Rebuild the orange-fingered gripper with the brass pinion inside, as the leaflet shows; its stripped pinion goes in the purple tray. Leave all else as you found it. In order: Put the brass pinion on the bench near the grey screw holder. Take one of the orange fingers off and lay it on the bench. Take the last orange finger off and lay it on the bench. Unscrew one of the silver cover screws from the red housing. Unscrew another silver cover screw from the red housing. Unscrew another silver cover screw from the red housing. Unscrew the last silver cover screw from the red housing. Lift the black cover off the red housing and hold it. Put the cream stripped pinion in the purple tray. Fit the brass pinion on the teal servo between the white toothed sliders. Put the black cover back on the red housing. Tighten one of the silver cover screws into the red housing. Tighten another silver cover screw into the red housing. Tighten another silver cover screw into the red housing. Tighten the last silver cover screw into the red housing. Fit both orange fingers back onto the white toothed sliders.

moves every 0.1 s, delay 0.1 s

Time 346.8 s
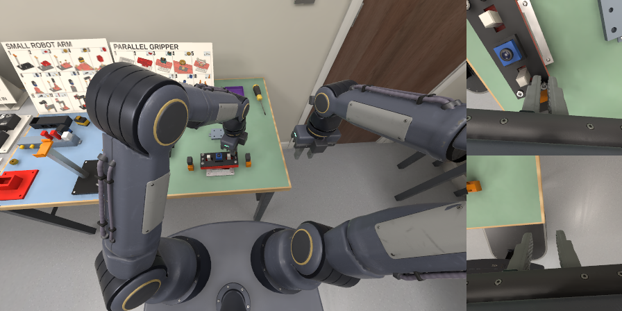C559 R557631330500600500600500507032e579536264 L502654349500600500541500591009e473546295 E496558

L500499501500546500500
L501499501500556500500
L501499501500559500500
L502499500500558500500
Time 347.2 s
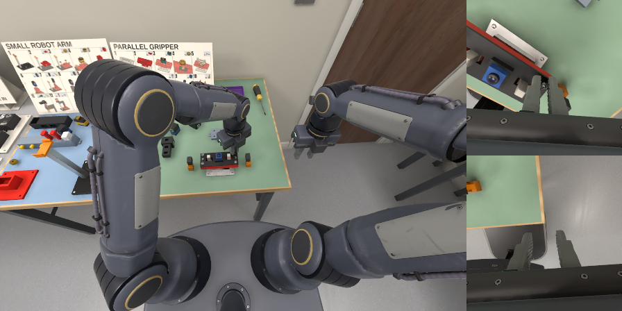C559 R557631330500600500600500507032e579536264 L502654350500600500588500547009e468546299 E496558

L502499500500559500500
L502499499500559500500
L502499499500559500500
L501499498500558500500
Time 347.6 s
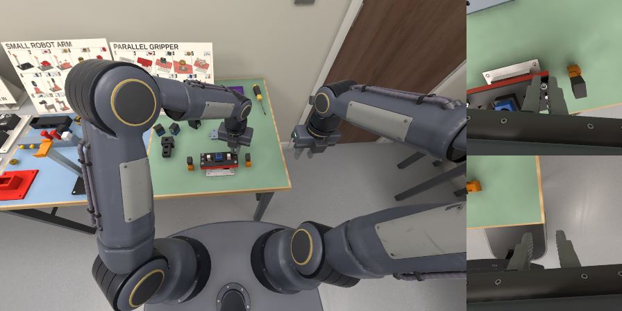C559 R557631330500600500600500507032e579536264 L504654350500600500593500463009e461548304 E496558

L501499498500554500500
L500499498500534500500
hold
hold
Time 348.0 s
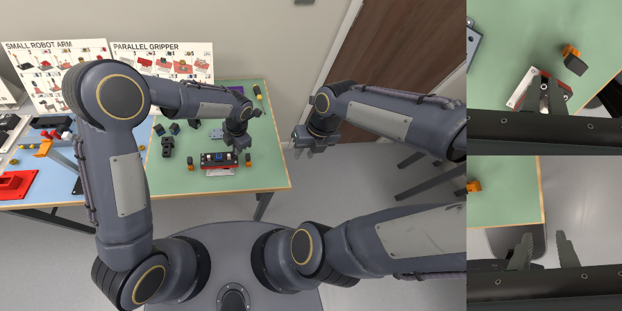C559 R557631330500600500600500507032e579536264 L504654349500600500553500415009e455550307 E496558

hold
L499499500500500500507
hold
hold
hold
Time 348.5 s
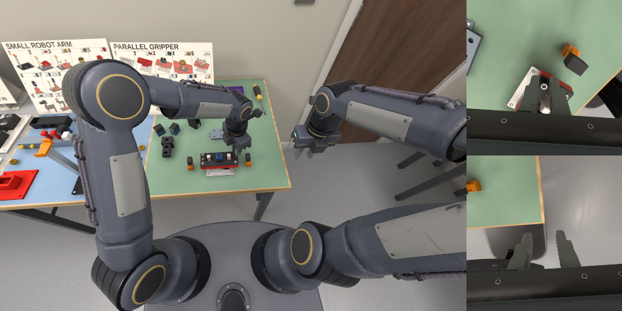C559 R557631330500600500600500507032e579536264 L504654350500600500553500415016e455550308 E496558

L499500499500487500500
L498500499500464500500
L498499500500448500500
L497499501500441500500
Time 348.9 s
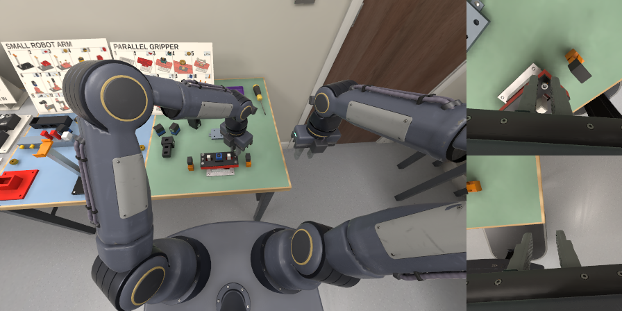C559 R557631330500600500600500507032e579536264 L504654350500600500578500437016e457550306 E496558

L497499500500440500500
L497499499500441500500
L497499499500442500500
L496500498500442500500
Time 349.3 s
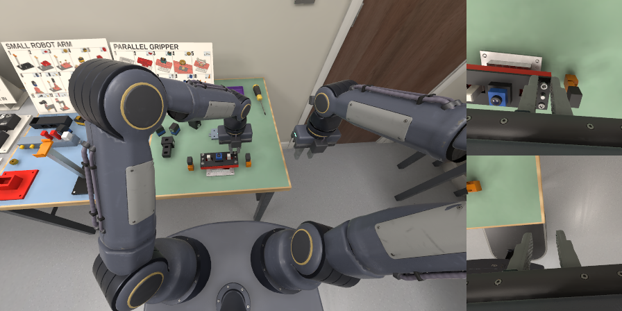C559 R557631330500600500600500507032e579536264 L503654350500600500598500520016e464547302 E496558

L497500497500442500500
L497499497500441500500
L498499498500454500500
L499500498501478500500
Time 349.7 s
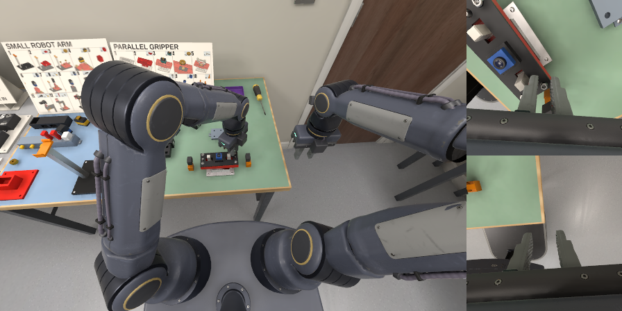C559 R557631330500600500600500507032e579536264 L502654350500600500551500586016e471546297 E496558

hold
L499499499500500500500
hold
hold
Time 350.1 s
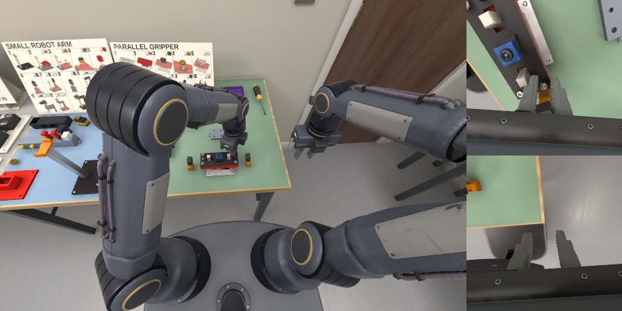C559 R557631330500600500600500507032e579536264 L502654349500600500540500592016e473546295 E496558

L499499499500500500490
hold
hold
hold
hold
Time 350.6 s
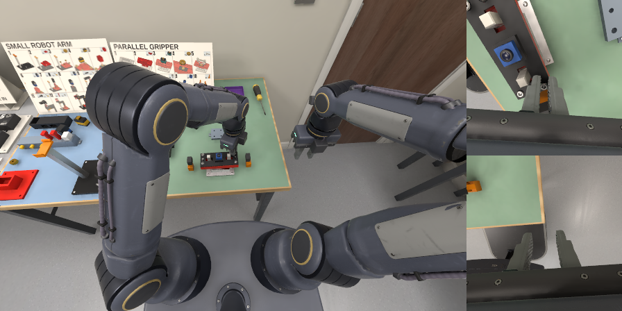C559 R557631330500600500600500507032e579536264 L502654349500600500540500592010e473546295 E496558

hold
L500500500500513500500
L501500501500536500500
L501500501500552500500
L502500501500558500500
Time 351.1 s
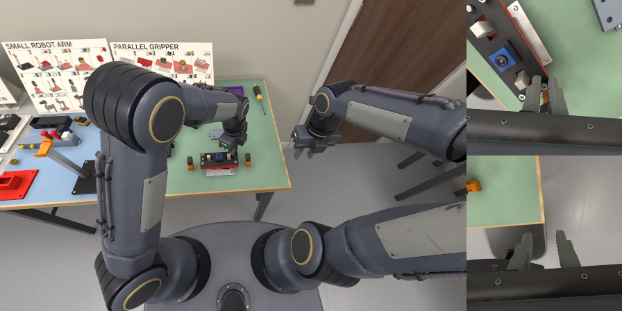C559 R557631330500600500600500507032e579536264 L502654350500600500561500579009e471546297 E496558

L502500500500558500500
L502500499500559499500
L502500499500559500500
L502500498500559500500
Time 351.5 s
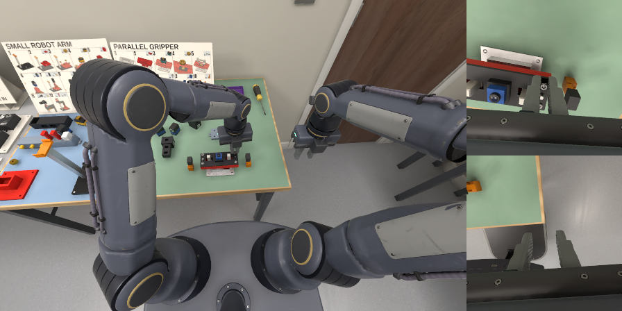C559 R557631330500600500600500507032e579536264 L503654350500600500600500506009e463547302 E496558

L501500497500559500500
L501500497500559500500
L500500497500545500500
L499500498500522500500
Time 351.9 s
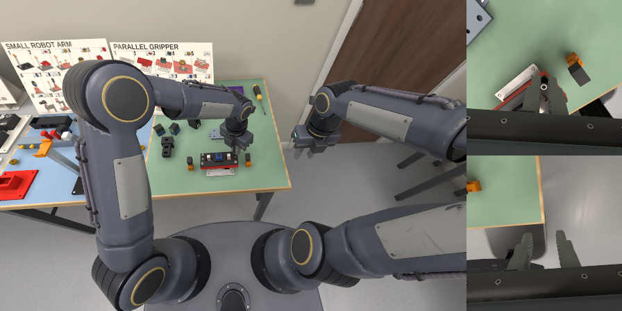C559 R557631330500600500600500507032e579536264 L504654350500600501569500427009e457550306 E496558

hold
hold
L498500499500500501510
L498500499500500501507
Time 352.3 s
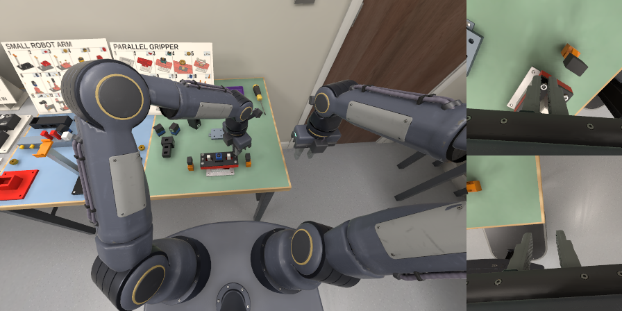C559 R557631330500600500600500507032e579536264 L505654350501600501553500415009e455550307 E496558

hold
L498500499500499500500
L500499499500495500500
L499499500500475500500
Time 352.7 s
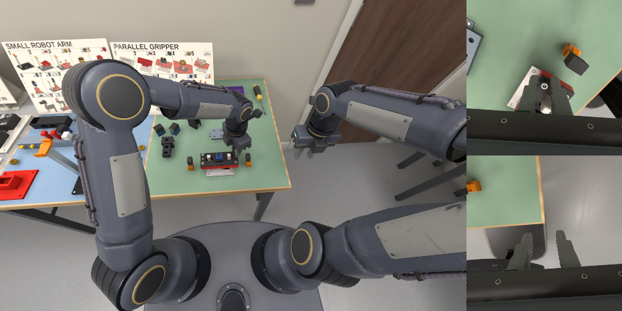C559 R557631330500600500600500507032e579536264 L504654349500600500553500415016e455550307 E496558

L498499501500454500500
L498499501500444499500
L497499501500441499500
L496500500500441500500
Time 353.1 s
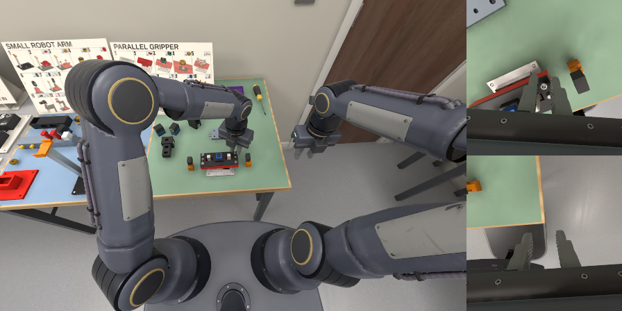C559 R557631330500600500600500507032e579536264 L504654350500600500594500466016e460549305 E496558

L497499499500442500500
L497499498500441500500
L496499497500441500500
L497500497500442500500
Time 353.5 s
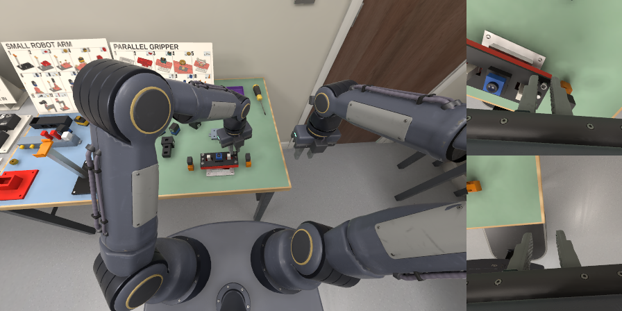C559 R557631330500600500600500507032e579536264 L502654350500600500587500550016e466547300 E496558

L498500497500445500500
L498500498500466500500
L499499499500487500500
hold
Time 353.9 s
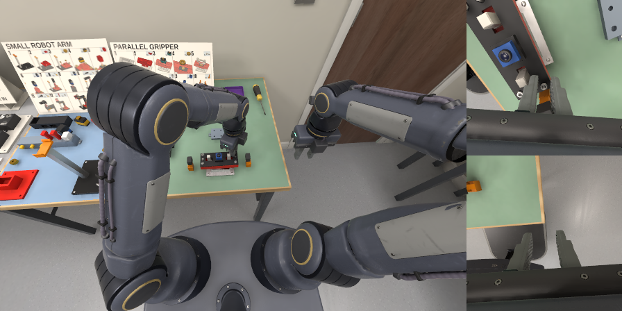C559 R557631330500600500600500507032e579536264 L502654349500600500541500591016e473546296 E496558

hold
L499500499501501500490
hold
L499499499
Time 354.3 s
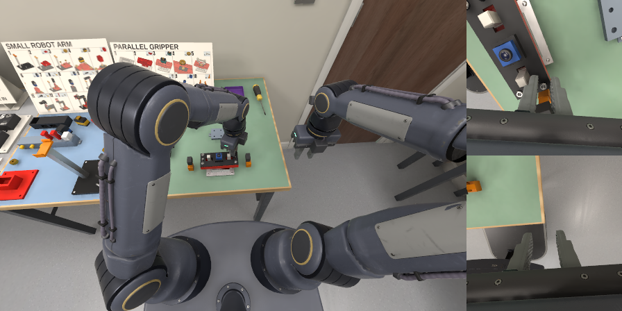C559 R557631330500600500600500507032e579536264 L502654349500600500540500592016e473546295 E496558

hold
hold
hold
L500499500500504500500
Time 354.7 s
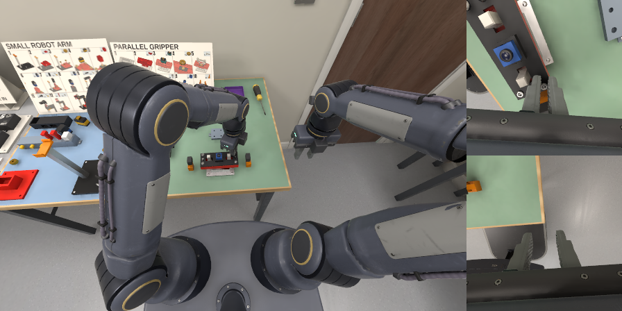C559 R557631330500600500600500507032e579536264 L502654349500600500540500591009e473546295 E496558

L500500500500524500500
L501500501500546500500
L501500501500557500500
L502500500500558500500
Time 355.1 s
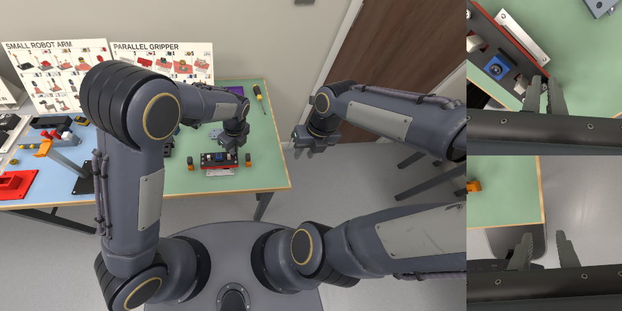C559 R557631330500600500600500507032e579536264 L502654350500600500577500564009e470546298 E496558

L502500500500558500500
L502500499500558500500
L502500498500558500500
L502500498500558500500
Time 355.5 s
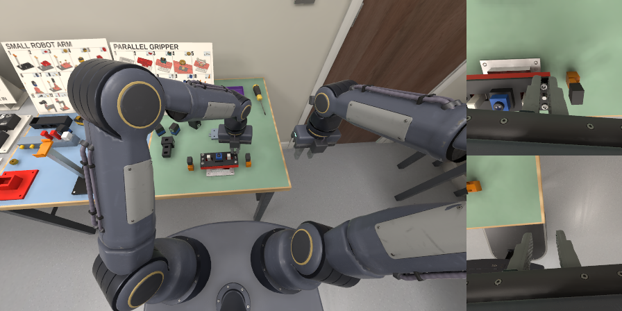C559 R557631330500600500600500507032e579536264 L503654350500600501599500484009e463548302 E496558

L501500497499559500500
L501500497500554500500
L500500498500534500500
L499500499500513500500
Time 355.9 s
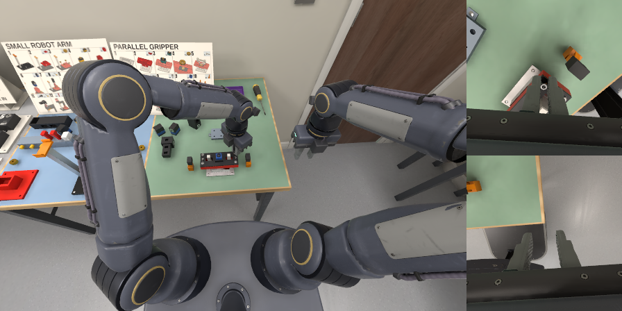C559 R557631330500600500600500507032e579536264 L504654350500600500557500418009e456550307 E496558

L499500499
hold
L499500499500500500507
hold
hold
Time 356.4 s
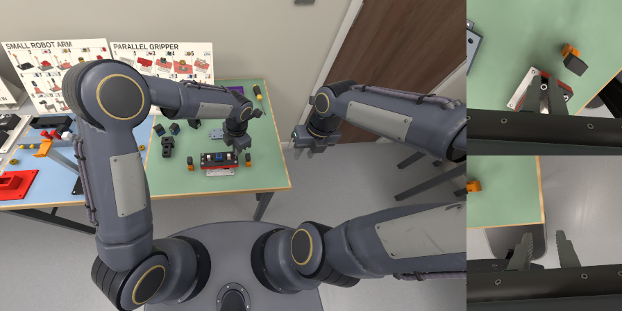C559 R557631330500600500600500507032e579536264 L505654350500600500553500415009e455550308 E496558

hold
L499499499500495500500
L499499500500475500500
L498499501500455500500
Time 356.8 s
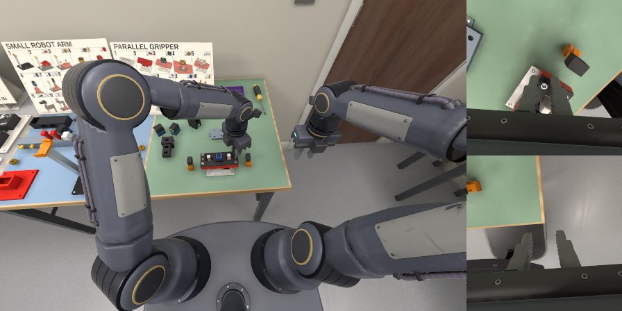C559 R557631330500600500600500507032e579536264 L504654349500600500559500419016e455550307 E496558

L498499501500444500500
L497499500500441500500
L497499500500441500500
L496499499500441500500
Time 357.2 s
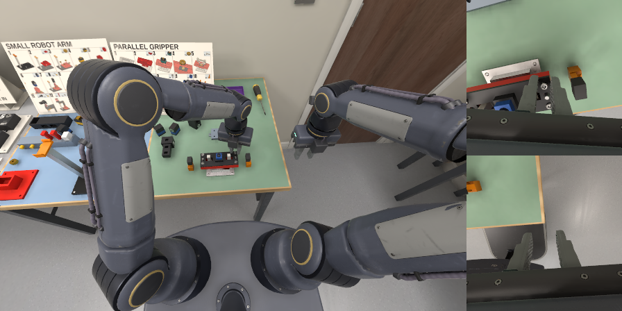C559 R557631330500600500600500507032e579536264 L503654350500600500599500487016e461548304 E496558

L496499498500442500500
L497499498500441500500
L497499498500441500500
L498500497500444500500
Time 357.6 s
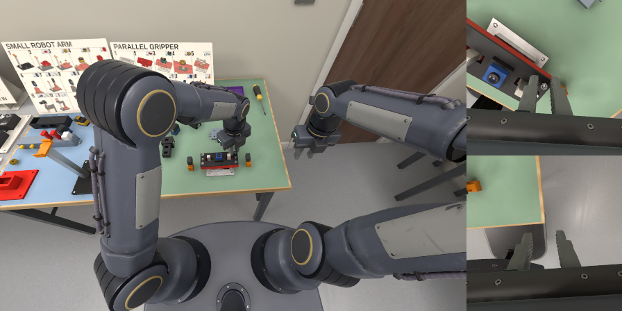C559 R557631330500600500600500507032e579536264 L502654350500600500575500567016e468546299 E496558

L498500497501465500500
L499500498501487500500
L499499499
hold
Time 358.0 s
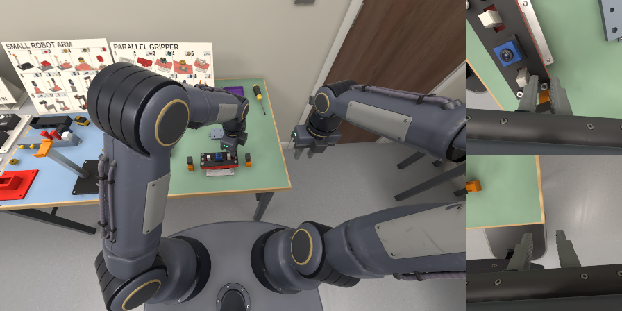C559 R557631330500600500600500507032e579536264 L502654349500600500540500592016e473546295 E496558

L499499499500501500490
hold
hold
hold
hold
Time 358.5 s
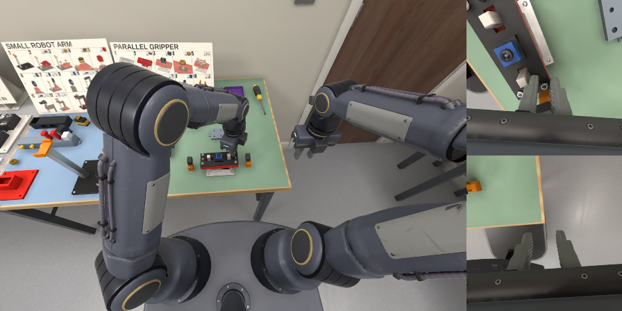C559 R557631330500600500600500507032e579536264 L502654349500600501541500591010e473546295 E496558

hold
L499500499500504500500
L500500500500524500500
L501500501500546500500
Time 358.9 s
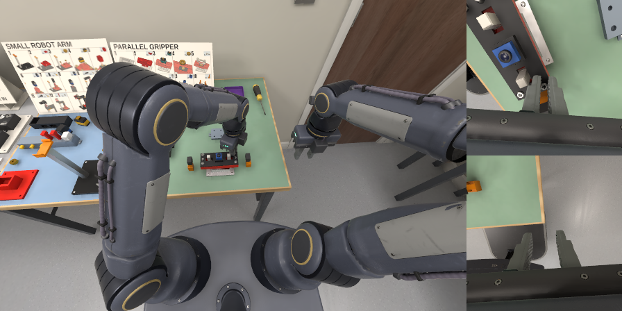C559 R557631330500600500600500507032e579536264 L502654349500600501547500589009e473546295 E496558

L501500501500556500500
L502500501500558500500
L502500500500558500500
L502500500500557500500
